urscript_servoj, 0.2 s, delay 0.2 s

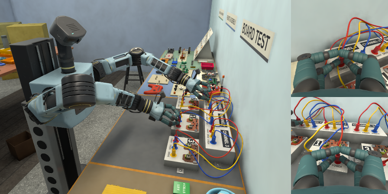R joints 124 24 -126 118 -149 62 23, 577 -35 71, 91 15 -38, 16 -99 0, 0, tips 19 -4 109, 19 8 109, -19 6 127, -19 -17 131. L joints 108 48 -114 89 -134 19 -28, 718 185 97, 88 -34 -34, -36 -93 1, 0, tips 19 4 109, 19 -8 109, -19 -5 126, -19 17 131. Torso joints 482. Base. Camera 612 -814 539, -21 88 -43, 97 22 -1
servoj([2.1581, 0.4178, -2.1920, 2.0581, -2.5930, 1.0752, 0.4094]) # right
rq_move(255) # right
set_thumb([0.019, -0.004, 0.109]) # right
set_index([0.019, 0.008, 0.109]) # right
set_middle([-0.019, 0.006, 0.127]) # right
set_ring([-0.019, -0.017, 0.131]) # right
servoj([1.8765, 0.8296, -1.9849, 1.5466, -2.3472, 0.3246, -0.4930]) # left
rq_move(255) # left
set_thumb([0.019, 0.004, 0.109]) # left
set_index([0.019, -0.008, 0.109]) # left
set_middle([-0.019, -0.005, 0.126]) # left
set_ring([-0.019, 0.017, 0.131]) # left
set_torso([0.482])
set_base([0.000, 0.000, 0.0000])

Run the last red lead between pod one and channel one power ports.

servoj([2.1501, 0.4155, -2.1964, 2.0533, -2.6018, 1.0742, 0.4119]) # right
set_thumb([0.019, -0.003, 0.108]) # right
set_index([0.019, 0.005, 0.107]) # right
set_middle([-0.019, -0.007, 0.120]) # right
set_ring([-0.019, -0.002, 0.125]) # right
servoj([1.8542, 0.8279, -1.9741, 1.5389, -2.3693, 0.3218, -0.4844]) # left
set_thumb([0.019, 0.003, 0.108]) # left
set_index([0.019, -0.005, 0.108]) # left
set_middle([-0.019, 0.006, 0.119]) # left
set_ring([-0.019, 0.001, 0.125]) # left
set_base([0.000, 0.000, -0.0004])
